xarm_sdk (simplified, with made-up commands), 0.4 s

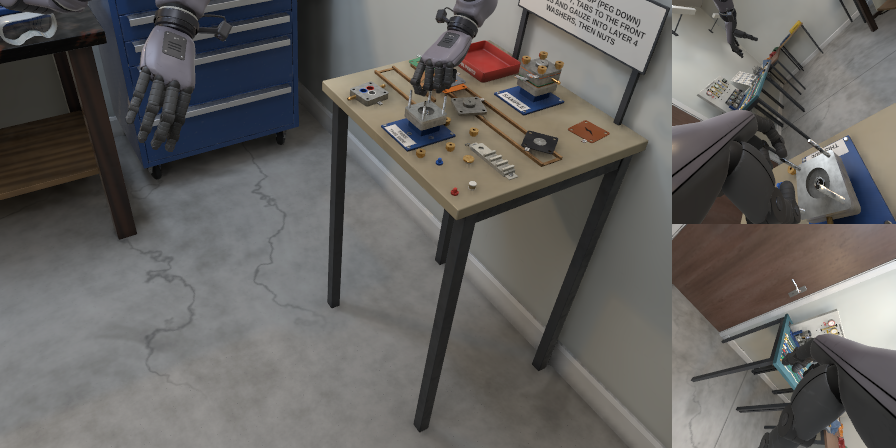R 338 -368 261, -13 -48 -87, 90 -42 10, 96, tips 15 -12 123, 26 105 124, 5 106 125, -16 106 122, -40 102 103. L 395 249 97, 17 -17 -97, 0 99 -17, 16, tips 15 -25 108, 23 -68 110, 5 -43 74, -11 -40 66, -27 -37 60. Base. Camera 1108 -761 797, -52 53 -66, 70 72 3
right.set_servo_cartesian([338.2, -367.8, 261.2, 173.7, 29.2, 62.3])
right.set_gripper_position(850)
right.move_thumb(15.0, -12.1, 123.1)
right.move_index(25.9, 105.4, 124.4)
right.move_middle(5.0, 106.3, 125.3)
right.move_ring(-16.1, 106.2, 121.7)
right.move_little(-39.7, 102.0, 103.2)
left.set_servo_cartesian([395.3, 248.8, 97.3, -170.1, 9.4, -178.4])
left.set_gripper_position(141)
left.move_thumb(15.2, -24.9, 108.4)
left.move_index(22.8, -68.4, 110.0)
left.move_middle(5.0, -43.3, 73.9)
left.move_ring(-11.3, -40.4, 65.8)
left.move_little(-27.0, -37.2, 59.7)
base.move(0.0, 0.0, 0.0)

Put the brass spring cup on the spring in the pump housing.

right.set_servo_cartesian([338.8, -368.2, 261.6, 173.7, 29.2, 62.3])
left.set_servo_cartesian([480.1, 244.3, 113.2, -173.8, 9.8, -158.7])
left.set_gripper_position(152)
left.move_thumb(15.2, -24.0, 108.4)
left.move_index(22.3, -69.4, 110.0)
left.move_middle(5.0, -43.8, 74.4)
left.move_ring(-11.4, -40.4, 65.3)
left.move_little(-27.2, -37.2, 59.8)
base.move(-0.1, 0.0, 0.0)
